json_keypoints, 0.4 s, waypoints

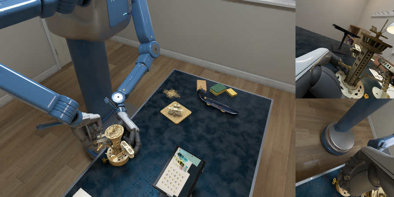R 387 -567 141, 38 -12 -92, -52 79 -32, 0, tips 21 57 176, 34 70 178, 9 76 177, -14 61 79, -31 59 72. L 461 -470 41, 14 -86 -49, -99 -11 -9, 86, tips 22 -4 177, 33 -95 178, 9 -126 178, -14 -61 80, -31 -59 73. Camera 895 -916 932, -38 63 -67, 86 51 -1
{"right": {"points": [341.3, -552.3, 250.9, 391.9, -574.7, 143.9, 381.4, -558.9, 137.5], "thumb": [21.0, 56.9, 176.0], "index": [34.3, 70.5, 177.5], "middle": [8.8, 76.1, 177.1], "ring": [-14.1, 60.8, 79.4], "little": [-31.3, 59.3, 72.0]}, "left": {"points": [444.1, -366.4, 99.5, 408.7, -475.4, 35.7, 513.6, -463.6, 45.3], "thumb": [21.9, -3.6, 176.8], "index": [33.5, -95.3, 178.3], "middle": [8.9, -126.5, 178.2], "ring": [-14.1, -61.2, 79.5], "little": [-31.2, -59.4, 72.6]}}

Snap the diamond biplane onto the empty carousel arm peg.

{"right": {"points": [361.7, -566.9, 255.1, 397.5, -579.6, 140.8, 386.6, -563.2, 137.3], "thumb": [22.0, 70.0, 171.9], "index": [31.3, 62.5, 174.5], "middle": [8.8, 73.4, 176.1], "ring": [-14.2, 60.3, 79.7], "little": [-30.2, 59.3, 72.6]}, "left": {"points": [444.3, -367.1, 98.7, 415.7, -475.1, 35.5, 505.9, -465.2, 43.5], "thumb": [22.5, -20.7, 177.0], "index": [32.7, -85.1, 175.2], "middle": [8.7, -119.8, 177.9], "ring": [-14.3, -61.6, 79.2], "little": [-30.7, -59.3, 72.6]}}
